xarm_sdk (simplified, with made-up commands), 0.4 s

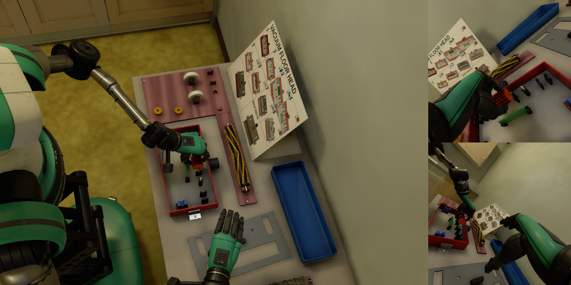R 481 -224 950, 32 56 -77, 36 68 64, 96, tips 15 -12 123, 21 106 124, 4 106 125, -13 107 122, -28 104 102. L 487 59 831, 10 -2 -99, -99 6 -10, 18, tips 15 -24 124, 15 -69 126, 6 -45 62, -10 -43 56, -22 -41 51. Base. Camera 295 -560 2171, 17 44 -88, 96 -27 5
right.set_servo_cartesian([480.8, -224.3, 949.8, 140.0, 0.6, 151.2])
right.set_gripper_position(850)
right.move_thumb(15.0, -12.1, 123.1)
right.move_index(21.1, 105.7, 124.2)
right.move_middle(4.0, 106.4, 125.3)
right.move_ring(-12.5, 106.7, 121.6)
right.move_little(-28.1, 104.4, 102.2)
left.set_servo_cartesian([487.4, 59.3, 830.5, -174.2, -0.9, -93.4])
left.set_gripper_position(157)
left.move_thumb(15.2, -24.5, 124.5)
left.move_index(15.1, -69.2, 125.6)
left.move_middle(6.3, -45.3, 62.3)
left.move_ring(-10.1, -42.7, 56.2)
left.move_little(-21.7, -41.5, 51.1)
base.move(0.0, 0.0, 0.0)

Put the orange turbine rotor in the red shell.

right.set_servo_cartesian([480.7, -224.2, 949.9, 140.0, 0.6, 151.2])
right.move_thumb(14.9, -12.0, 123.1)
right.move_index(21.1, 105.6, 124.3)
right.move_ring(-12.6, 106.7, 121.6)
right.move_little(-28.1, 104.3, 102.2)
left.set_servo_cartesian([490.9, 61.7, 824.7, -173.8, -0.2, -92.9])
left.set_gripper_position(24)
left.move_thumb(15.8, -33.7, 122.7)
left.move_index(16.7, -57.8, 123.0)
left.move_ring(-10.6, -42.2, 56.6)
left.move_little(-21.0, -40.7, 51.9)
base.move(0.0, -0.1, 0.0)
